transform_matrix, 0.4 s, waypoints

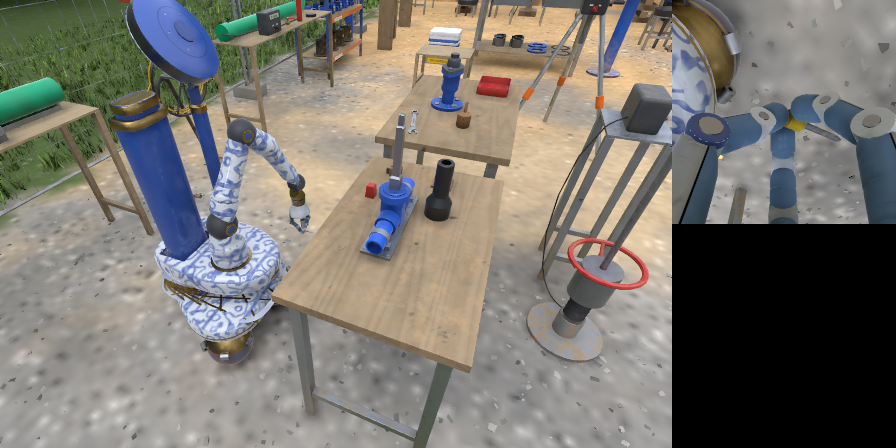R 202 309 369, 0 1 -100, 97 25 0, 6, tips 0 -5 145, 13 7 146, -11 6 146. Base. Camera 879 -764 1433, -33 70 -64, 91 41 -2
matrix: -0.255 0.967 -0.001 0.202 0.967 0.255 0.013 0.309 0.013 0.003 -1.000 0.369; gripper: 0.006; thumb: 0.000 -0.005 0.145; index: 0.013 0.007 0.146; middle: -0.011 0.006 0.146
base: 0.000 0.000 0.000

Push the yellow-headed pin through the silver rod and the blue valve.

matrix: -0.255 0.967 0.000 0.202 0.967 0.255 0.013 0.310 0.013 0.003 -1.000 0.466; gripper: 0.000; thumb: 0.000 -0.003 0.143; index: 0.005 0.004 0.142; middle: -0.004 0.003 0.142
